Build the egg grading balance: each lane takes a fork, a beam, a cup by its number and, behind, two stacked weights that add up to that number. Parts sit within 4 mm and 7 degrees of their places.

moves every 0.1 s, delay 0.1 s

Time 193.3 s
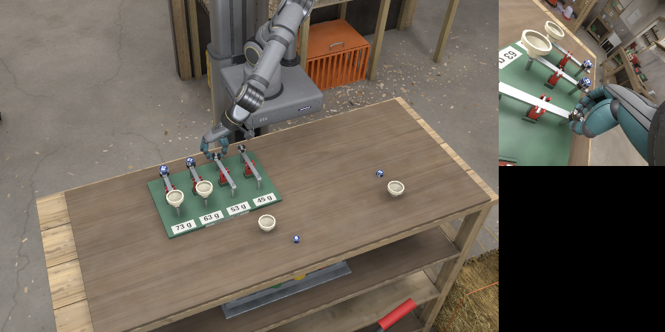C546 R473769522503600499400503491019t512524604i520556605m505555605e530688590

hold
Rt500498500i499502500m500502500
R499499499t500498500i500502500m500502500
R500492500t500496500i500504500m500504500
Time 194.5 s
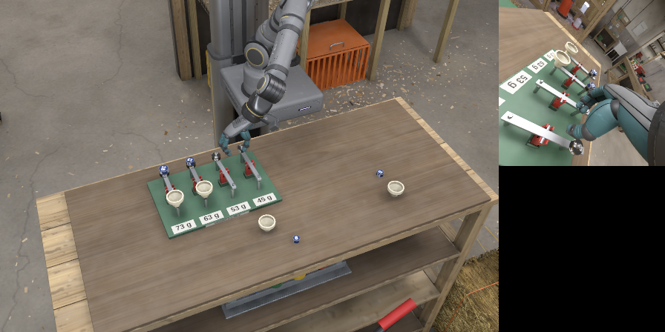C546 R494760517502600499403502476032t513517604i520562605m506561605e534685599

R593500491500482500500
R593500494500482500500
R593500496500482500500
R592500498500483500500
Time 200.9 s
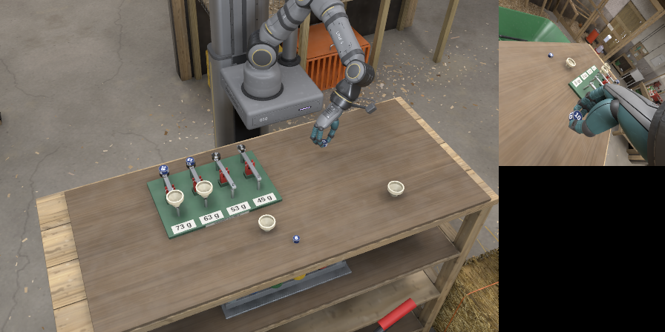C546 R545757524500600499410500456014t513525604i520552605m505552605e543687609

R424500509500522500500
R425500509500522500500
R425500509500522501500
R425500508500522501500
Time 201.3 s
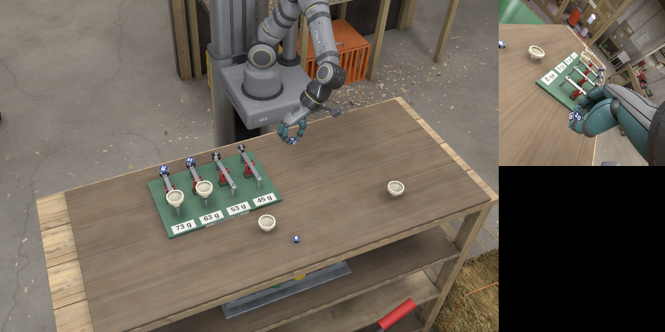C546 R523757526501600499403500477014t513525604i520552605m505552605e537684609

R425500508500521501500
R427501508500521501500
R435506507500519501500
R446511506500516500500
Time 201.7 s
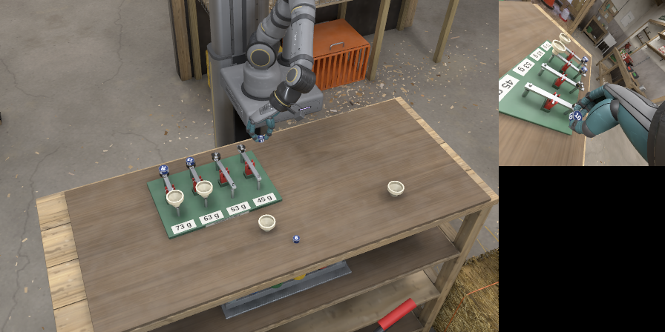C546 R501757528500600499400500499014t513525604i520552605m505552605e534683605

R463514504500511500500
R478513502
R490509501
R496505500
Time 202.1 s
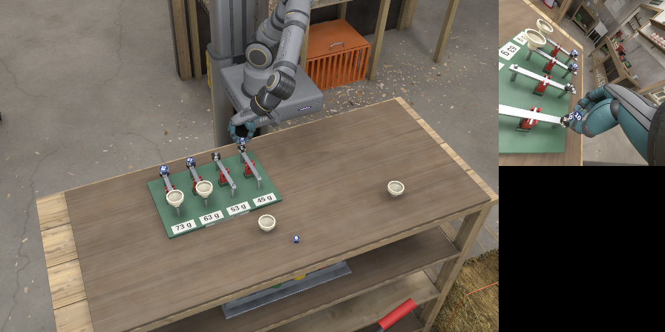C546 R491761530500600499400500509014t513525604i520552605m505552605e534684601

hold
R499501500
hold
hold
hold
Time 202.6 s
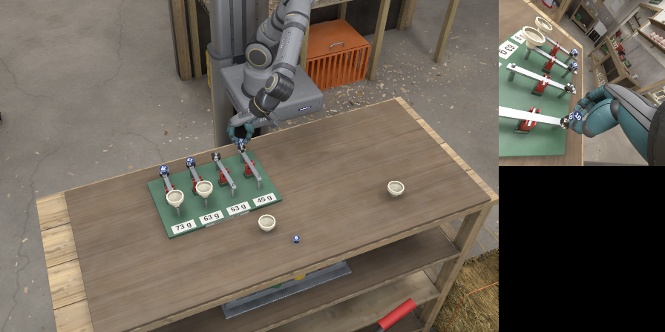C546 R491762530500600499400500509014t513525604i520552605m505552605e534684601

hold
R501500499
hold
hold
R500500500
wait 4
R500502499500500501500
R500504499500500502500
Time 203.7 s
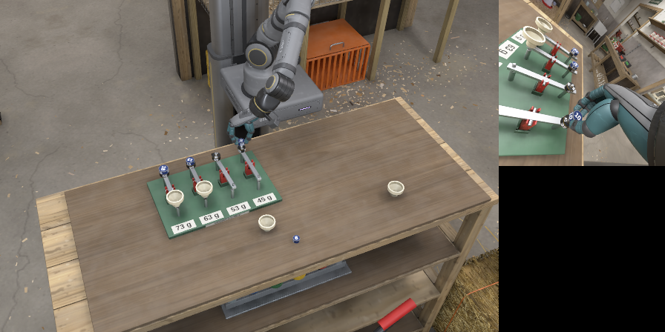C546 R491762530500600499400500509014t513525604i520552605m505552605e534685601

R500506499
R500507500
R500508500500500501500
R499508500
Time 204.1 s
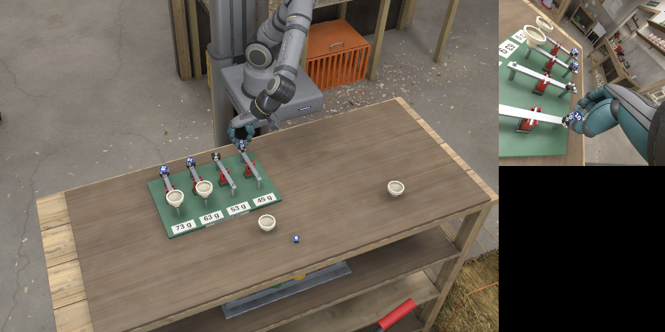C546 R491763530498600499400498509014t513525604i520552605m505552605e536686600

R499507500
R500505499
R500503499
hold
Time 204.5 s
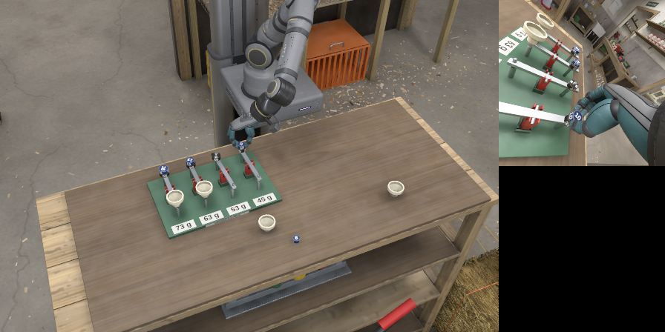C546 R491766530497600499400497509014t513525604i520552605m505552605e537686599

hold
Rt500510497i499495498m500495498
Rt500504499i500498499m500498499
Rt500499500i500501500m500501500
Rt500499500i500501500m500501500
Rt500498500i500502500m500502500
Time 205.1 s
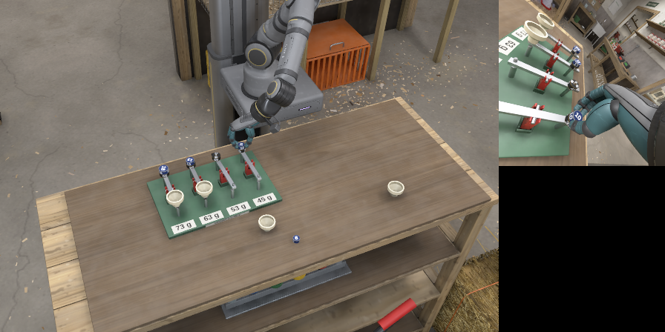C546 R491766530497600499400497509017t512524604i520553605m505553605e537686599

R500498500t500498500i500503500m500502500
R502492499500499500500t500495500i500506500m500506500
R507485498500497500500t500494500i500507500m500508500
R522481493500489500500t500496500
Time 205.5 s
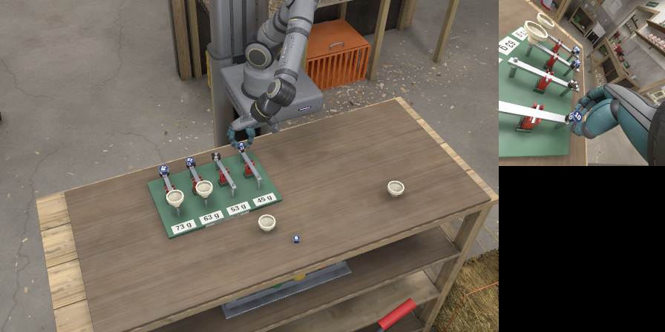C546 R492764530497600499400497508026t512519604i520558605m505558606e536686600

R539481487501480500500t500499500i500502500m500502500
R558486482501471500500t500495500i500506500m500506499
R572492478501464499500t500489500i500511500m500510499
R580496476500460499500t501487500i500513500m500513500
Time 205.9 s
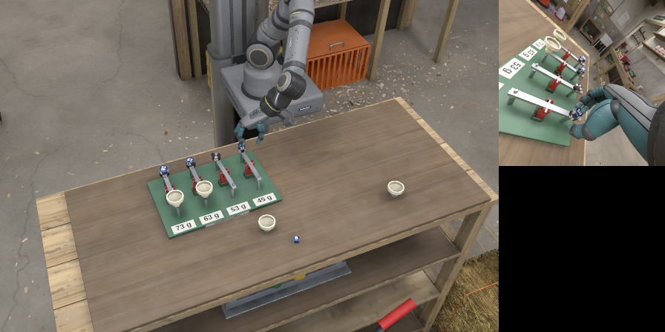C546 R503760526497600499401497488034t512516604i520563605m505563605e535684606

R584499475500459499500i500509500
R586499475500458499500
R586500476501458499500t500498500
R586500476501457499500
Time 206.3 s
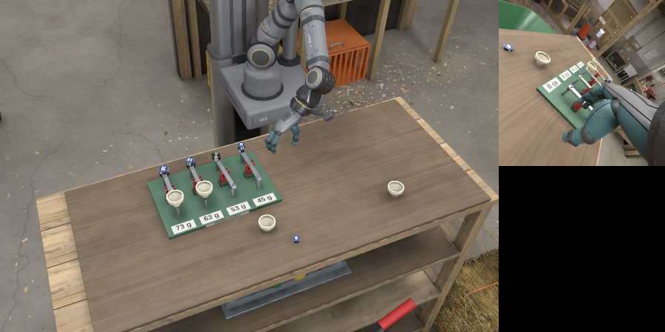C546 R528759519499600498415498448056t513505604i520574605m505574605e537684607

R585500476501457499500
R585500476500457499500
R585499476500458499500
R584500477500458499500
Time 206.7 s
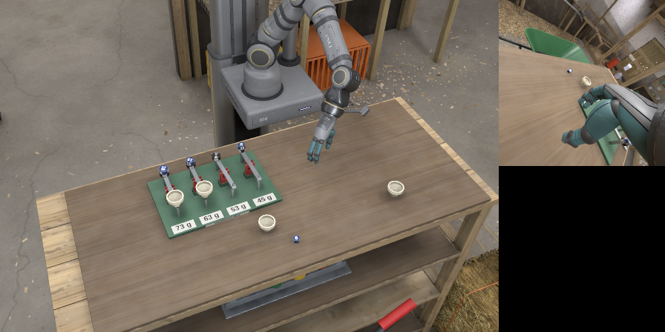C546 R554759512499600499446499416057t513504604i520574605m505574605e541687604

R584501477501458499500
R583507477501457500500
R582515477500458499500
R576527478500461499500
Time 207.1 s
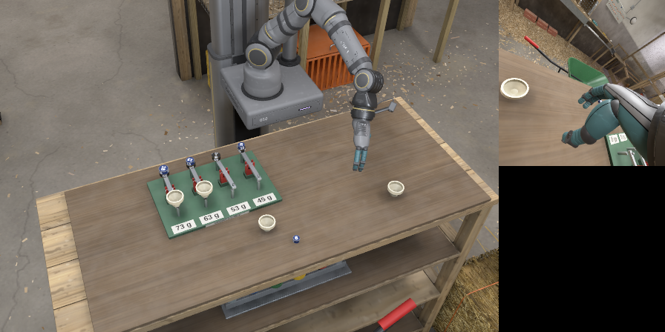C546 R580760505499600500487500401057t513504604i520574605m505574605e546693596

R566535480500466499500
R547535485500475499500
R529529490500484499500
R513518495
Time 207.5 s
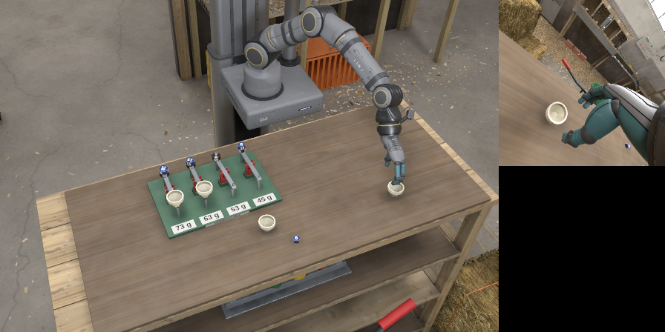C546 R600769500499600500521500402057t513504604i520574605m505574605e549702587

hold
hold
hold
hold
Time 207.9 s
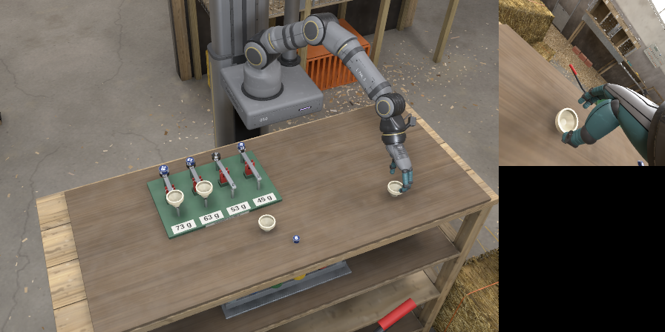C546 R602772499500600500526500403057t513504604i520574605m505574605e550704586

R499500499
R499501499
R499506499500500499500
R499513499
R499518500
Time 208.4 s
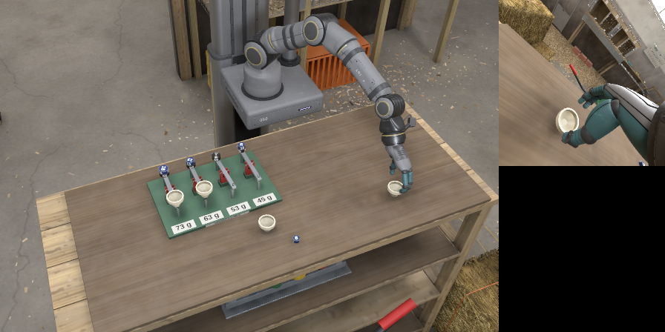C546 R602774499500600500526500403057t513504604i520574605m505574605e550704585

R499519500
R499515500
R500509499
R500505499
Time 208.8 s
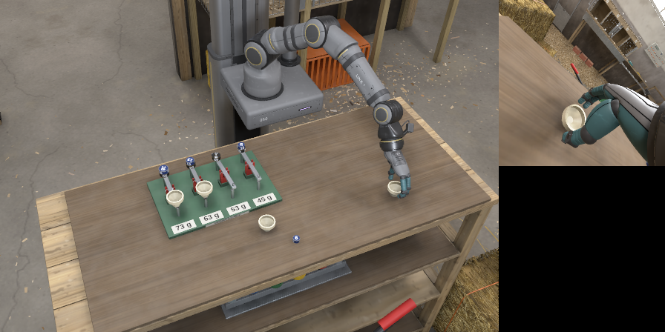C546 R602779499500600500526500403057t513504604i520574605m505574605e551706585

hold
R499501500
Rt500504500i500497500m500497500
Rt500510500i500491500m500492500
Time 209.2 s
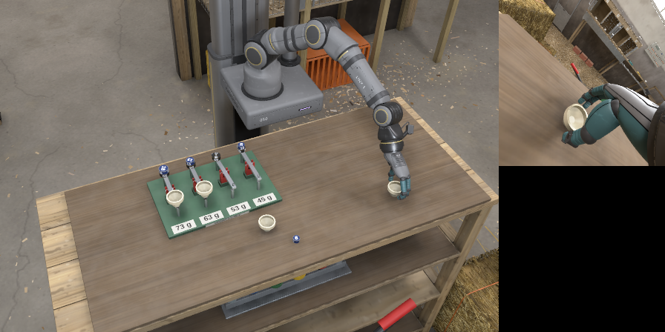C546 R602780499500600500526500403054t513506604i520573605m505573605e551706584

Rt500513500i500487500m500488500
Rt500502500i500499500m500497500
Rt500504500i500499500m500499499
Rt501509499i499497500m500498499
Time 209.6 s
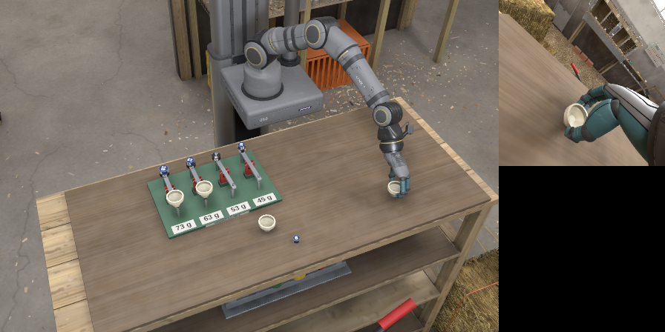C546 R602780499500600500526500403043t513512604i520567605m505567605e551706585

Rt501513498i499493499m500495498
hold
Rt500511498i499492499m500493499
hold
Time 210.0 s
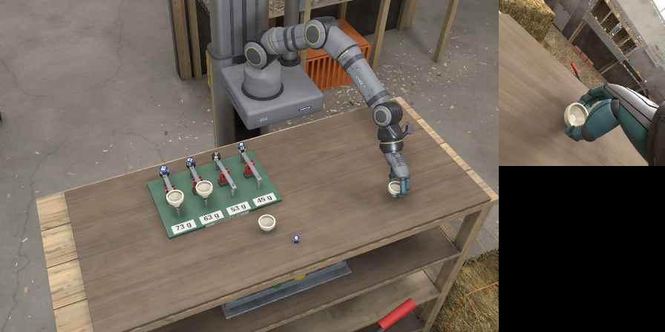C546 R602780499500600500526500403039t513515604i520566605m505566605e551706585

hold
R498493500t501512498i500494499m500495499
R495485499
R484472499
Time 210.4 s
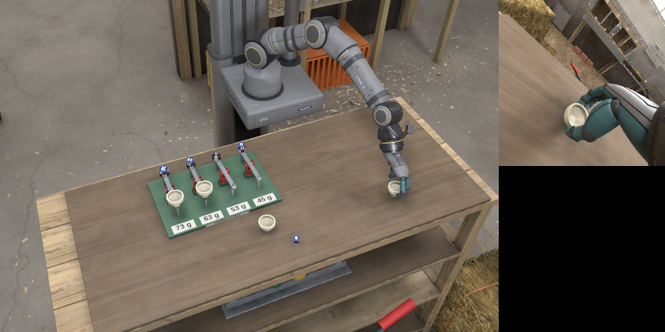C546 R602778499500600500526500403039t513514604i520565605m505565605e551705585

R470460498
R452450498500500499500
R438446498
R429452498
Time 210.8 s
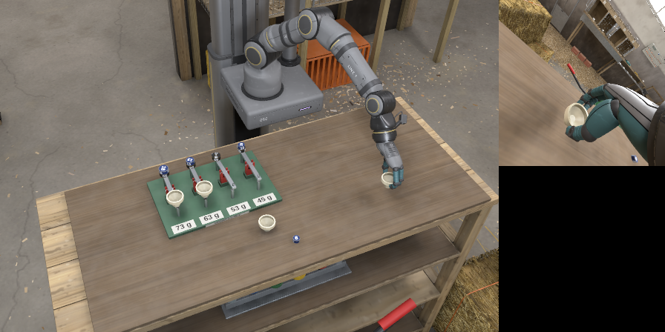C546 R591765498501600500526499403039t513514604i520565605m505566605e542696587

R424461499501500499500
R422475499
R421486500501500499500
R420494501
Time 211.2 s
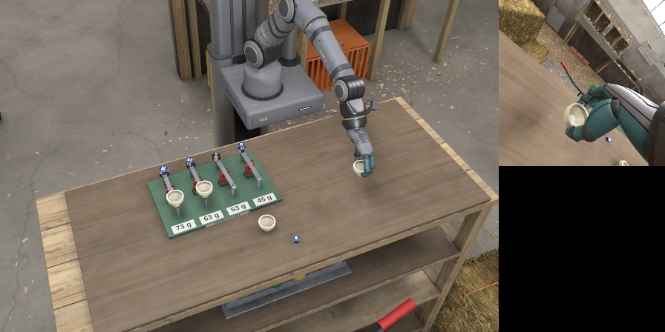C546 R568756498502600500526500403038t513514604i520565605m505566605e528686591

R420497502500500499500
R419499503
R419500504500500499500
R419500505
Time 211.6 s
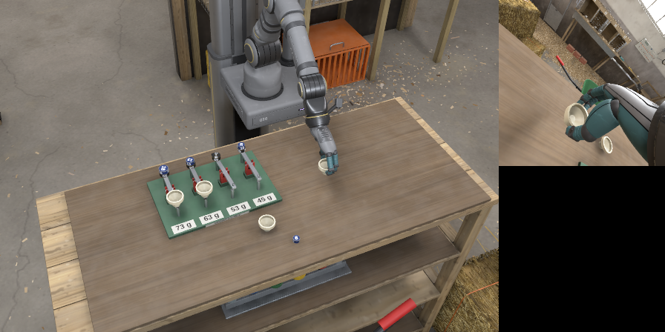C546 R541755499504600500526499403038t513514604i520565605m505566605e517682595

R419500506501500499500
R419500507
R421501508
R429505508
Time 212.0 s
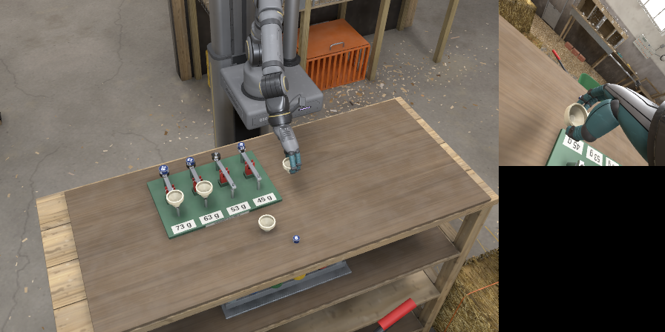C546 R519755501505600501526500403038t513514604i520565605m505566605e510680597

R441510507500500499500
R460514506
R476515503
hold
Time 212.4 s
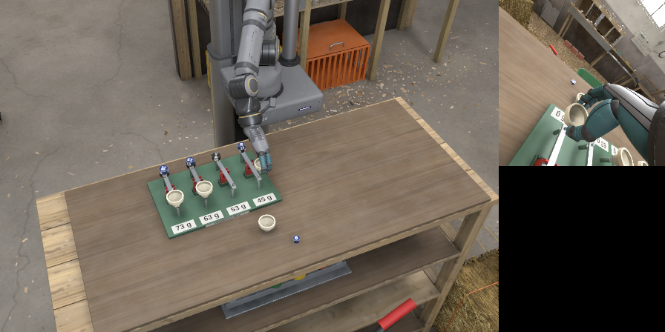C546 R504759503506600501526499403038t513514604i520565605m505566605e506681597

R496506500
hold
R499501500
hold
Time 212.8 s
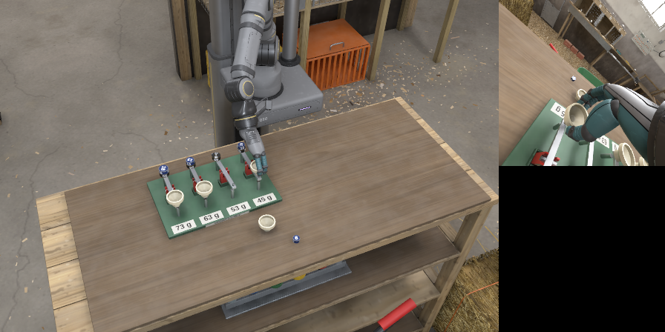C546 R503760503506600501526499403038t513514604i520565605m505566605e506681596

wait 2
R501502499500500502500
R501504499
R501506499
R501507500500499502500
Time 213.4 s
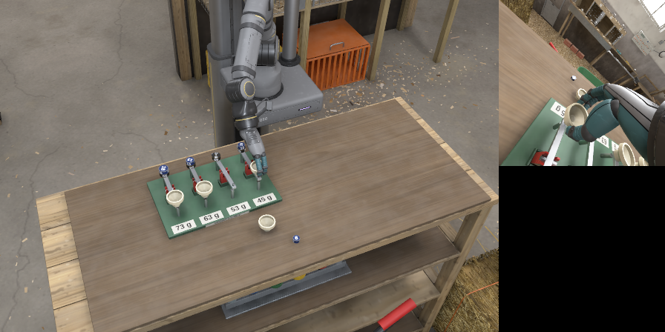C546 R503761502504600501526500403038t513514604i520565605m505566605e506681596

R500508500
R500508500
R500507500500500500500
hold
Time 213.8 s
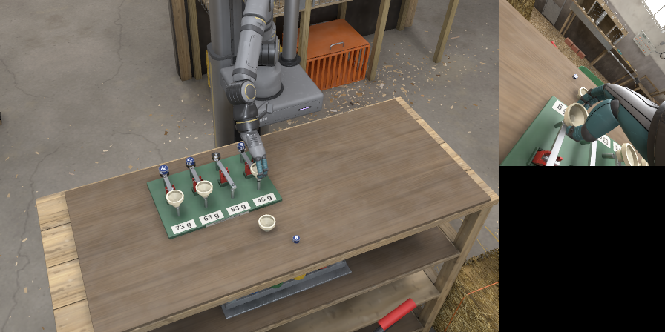C546 R504764503503600501526500404038t513514604i520565605m505566605e506681595

hold
R500501499
hold
hold
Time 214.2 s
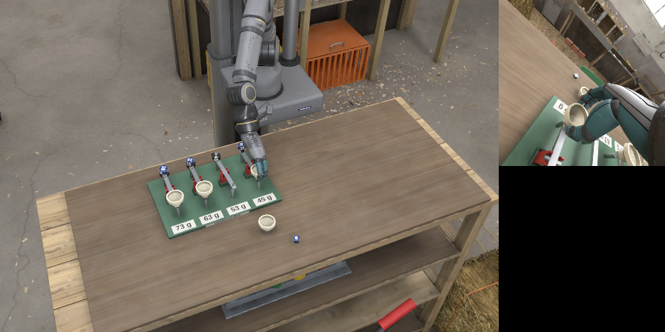C546 R504764503503600501526500403038t513514604i520565605m505566605e506681595

hold
Rt501509499i499495500m500496500
R500499500t500503500i500498500m500499500
Rt500499500i500501500m500501500
Rt500499500i500501500m500501500
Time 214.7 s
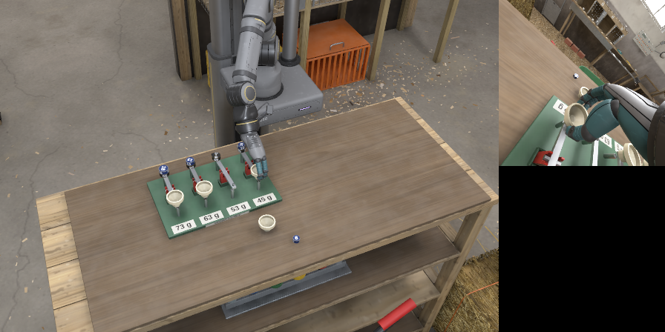C546 R504764503503600501526500403040t513514604i520566605m505566605e506681595

Rt500498500i500502500m500502500
R500499499t500498500i500502500m500502500
R500493499t500494500i500506500m500506500
R501486497t500493500i500506500m500506500
R505478490
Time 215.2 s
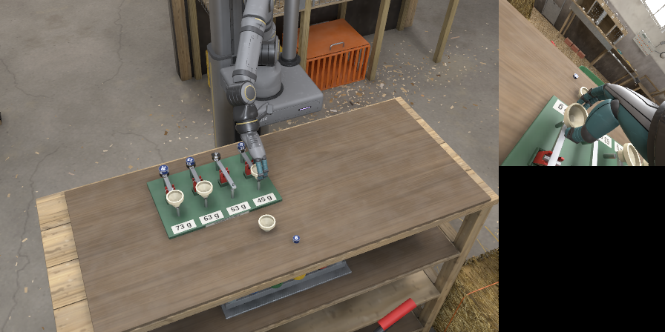C546 R504763502503600501526500403051t512508604i520572605m505572605e506681595

R511474479t500505500i500496500m500496500
R521479462499500501500t500506500i500492500m500492500
R529489448i500493500m500493500
R535504437t500505500i500495500m500495500
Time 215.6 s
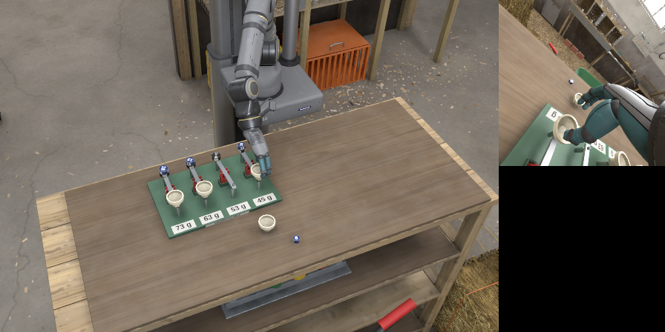C546 R507756496503600501526500404045t512511604i520568605m505568605e508683591

R538517432499501501500t500504500i500496500m500496500
R540531429t500504500
R540541430499500501500i499498500
R536546436499500501500t500501500
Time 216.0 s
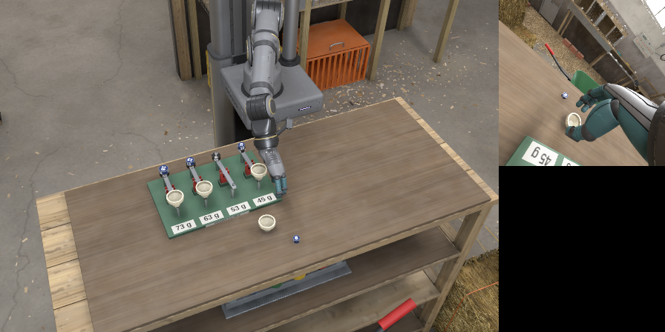C546 R518761476502600501526500403036t513515604i520563605m505563605e513696573

R531546445499500501500t500503500i499498500m500498500
R522538462t500501500i501500500m500499500
R514529477i501500500m500501500
R506517489t500499500i500501500m500501500
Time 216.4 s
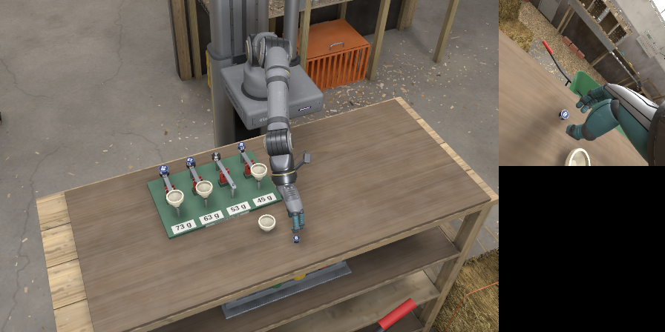C546 R527774460500600501526500403033t513517604i520562605m505562605e516714561

hold
hold
hold
R500500500
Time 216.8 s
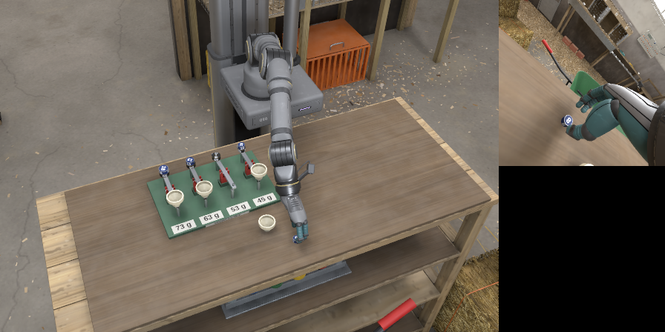C546 R528777458501600500526500403035t512516604i520563605m505563605e516716560

hold
R500501500t500502500i500498500m500498500
R500506500t500504500
R500513500t500502500m500498500
R500517500t500504500i500498500m500498500
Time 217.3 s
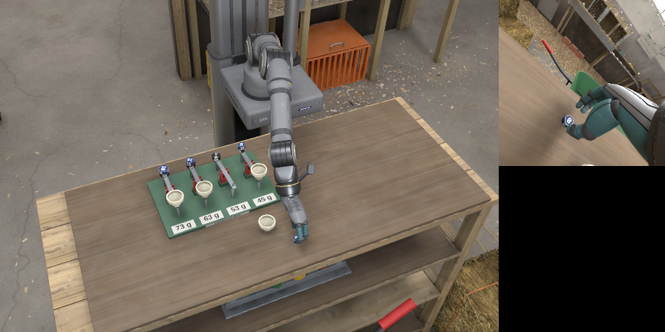C546 R528779458501600500526500403030t513518604i520561605m505561605e516717559

R500519500t500499500i500499500m500499500
R500515500t500499500
R500510500t500499500
R500505500
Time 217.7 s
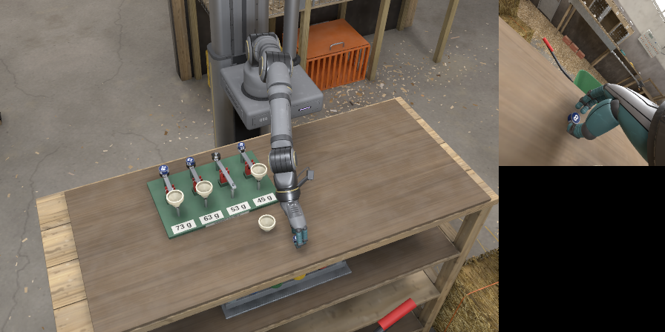C546 R528784458501600500526500403030t513518604i520560605m505560605e516719559

hold
hold
Rt500503500i500497500m500497500
Rt500505500i500495500m500495500
Ri500495500m500495500
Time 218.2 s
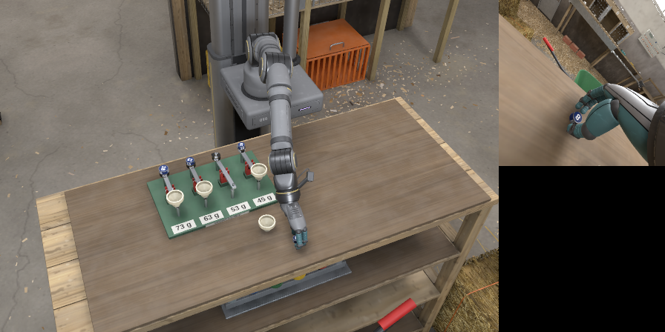C546 R529784458501600500526500403027t513519604i520559605m505559605e516719559

Rt500505500i500495500m500495500
Rt500504500i500495500m500495500
Rt500504500i500495500m500495500
Rt500504500i500495500m500495500
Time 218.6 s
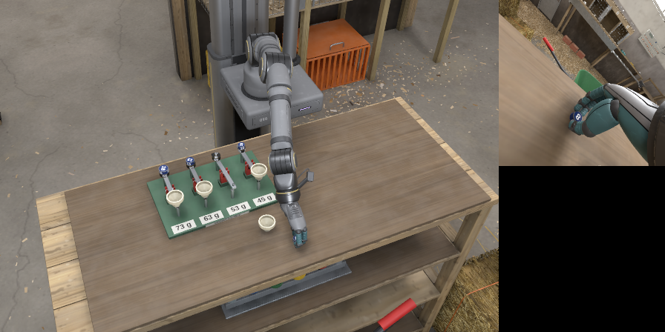C546 R528784458501600500526500403016t513524605i520553606m505553605e516719559

Rt500502499i500499499m500499499
Rt501507498i500498499m500498498
Rt501512496i499496498m500496497
Rt501512496
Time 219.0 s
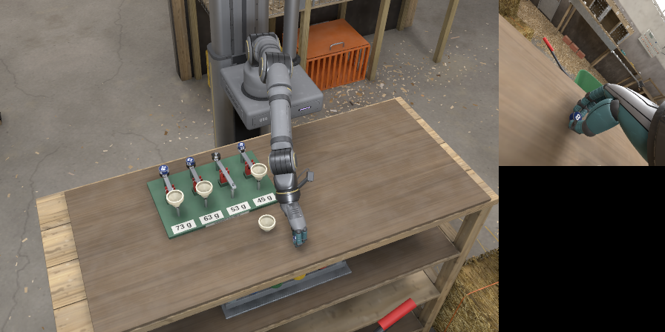C546 R528784458501600500526500403014t513525604i520551605m505552605e516719559

Ri499494498m500494498
hold
hold
R499494501
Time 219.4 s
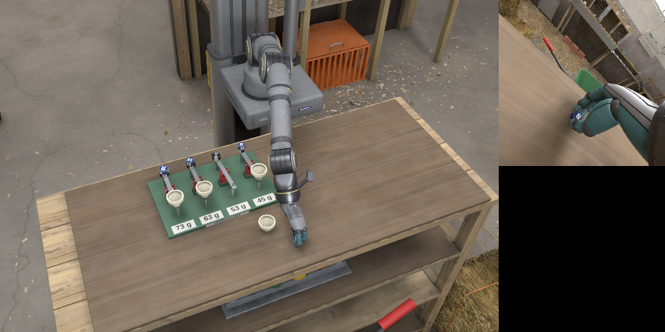C546 R528784458501600500526500403013t513526604i520551605m506552605e516719559

R497486504500499500500
R489473512500498500500
R480461522500496500500e492459520
R468451535500495499500
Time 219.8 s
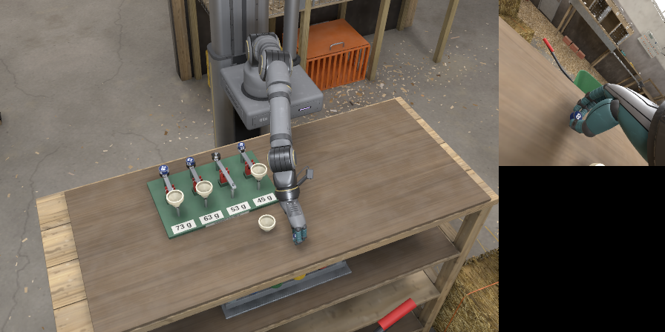C546 R527780459500600500527500404013t513526604i520551605m506552605e515713561

R459446546501493499500
R453447554501492499500
R451452558501491499500
R450464559501490499500
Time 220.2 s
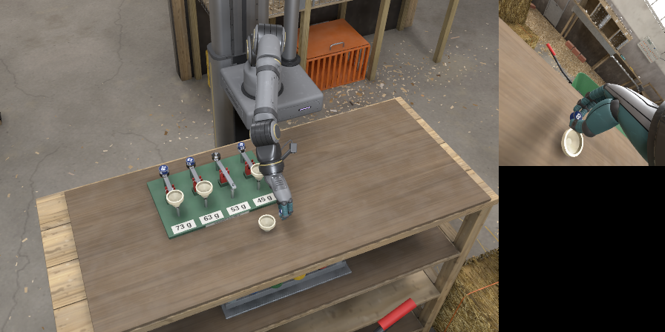C546 R515764472501600500533499406013t513526604i520551605m506552605e508695574

R450476559502490499500
R450487559502490498500
R450494559502490498500
R449498558501490498500
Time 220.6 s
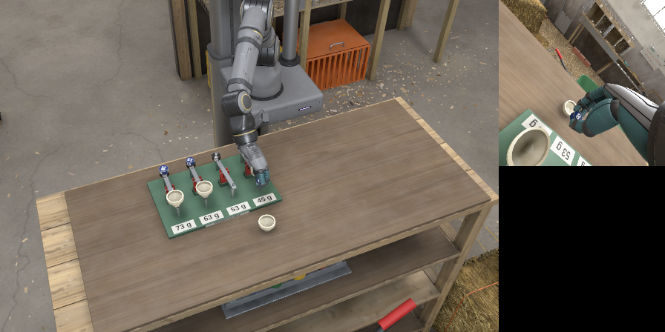C546 R500757490503600501542500409013t513526604i520551605m506552605e501686586

R449500558501491499500
R449500558501491499500
R451502557502491499500
R456506551502492499500
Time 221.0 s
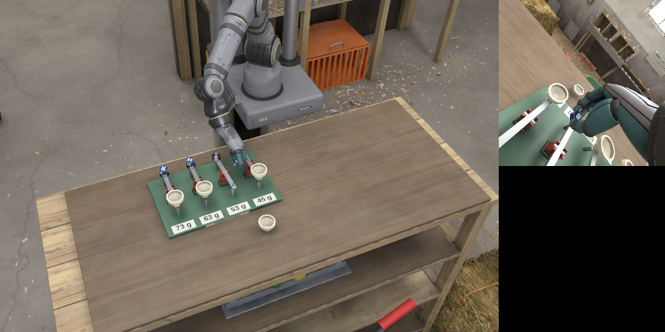C546 R485757508504600501551499414013t513526604i520551605m506552605e497682595

R463512542502493499500
R474515529501495499500
R485515517
R493510508
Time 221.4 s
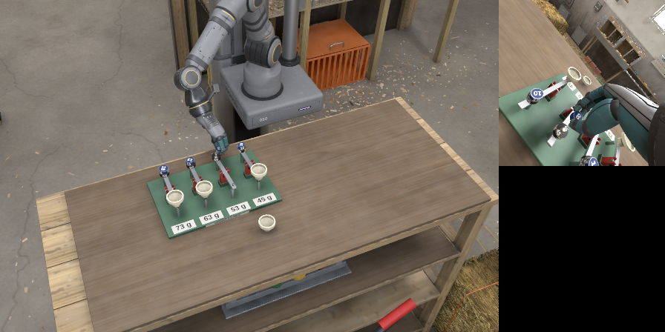C546 R474760520505600503557500418013t513526604i520551605m506552605e495682597

R497506503
hold
hold
hold
